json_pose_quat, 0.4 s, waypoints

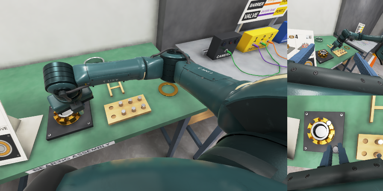R 477 5 103, 39 4 -92, 10 -100 0, 17. L 288 317 309, 56 -83 -7, -83 -56 3, 110. Base. Head -31 48. Camera 97 -41 497, 57 -35 -74, -52 -85 0
{"right": {"position": [0.477, 0.005, 0.103], "rotation": [0.010, -0.979, -0.047, -0.198], "gripper": 0.017}, "left": {"position": [0.288, 0.317, 0.309], "rotation": [0.328, 0.651, -0.333, 0.598], "gripper": 0.110}, "base": [0.000, 0.000, 0.000], "head": [-0.550, 0.831]}

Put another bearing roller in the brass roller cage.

{"right": {"position": [0.500, 0.064, 0.088], "rotation": [0.017, -0.977, -0.072, -0.201], "gripper": 0.009}, "head": [-0.548, 0.830]}
